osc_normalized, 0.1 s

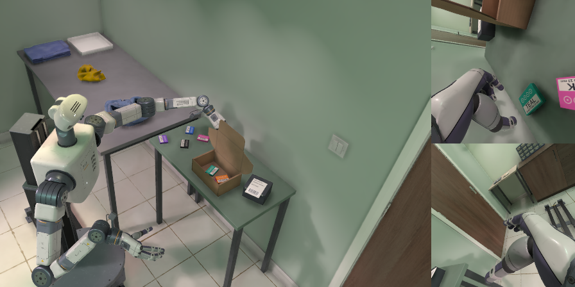R 502 -280 961, 77 58 -28, 60 -80 -2, 96, tips 15 -12 123, 21 106 124, 4 106 125, -13 107 122, -28 104 102. L 685 595 875, 49 30 -82, -51 86 0, 41, tips 15 -9 124, 14 -85 125, 6 -44 74, -10 -41 66, -21 -39 60. Base. Camera 746 -1158 2242, -4 77 -64, 99 13 9

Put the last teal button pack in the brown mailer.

[0.000, 0.000, 0.000, 0.000, 0.000, 0.000, -1.00, 0.000, 0.000, 0.000, 0.000, 0.000, 0.000, 0.000, 0.000, 0.000, 0.000, 0.000, 0.000, 0.000, 0.000, 0.000, -0.002, 0.004, -0.069, 0.000, 0.000, 0.007, 0.15, 0.000, 0.000, 0.000, 0.000, 0.000, 0.000, 0.000, 0.000, 0.000, 0.000, 0.000, 0.000, 0.000, 0.000, 0.000, 0.000, 0.000, 0.000]
